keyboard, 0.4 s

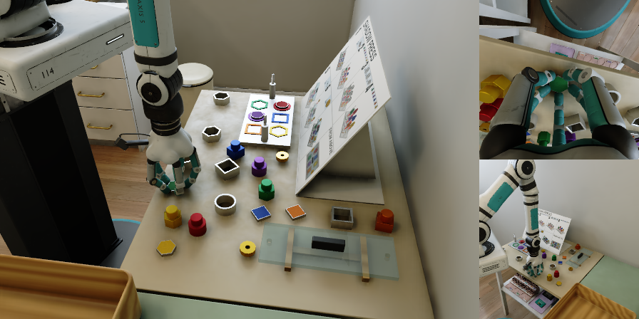R -154 622 698, 0 100 0, 75 0 66, 33, tips 0 -24 148, 23 -8 148, 15 20 148, -15 20 148, -23 -8 148. Base. Camera 1418, -1 62 78, 100 1 0

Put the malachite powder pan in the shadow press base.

> r5 x25 thumb 0 16 -9 index -19 6 -13 middle -13 -18 -14 ring 12 -16 -13 little 20 7 -13
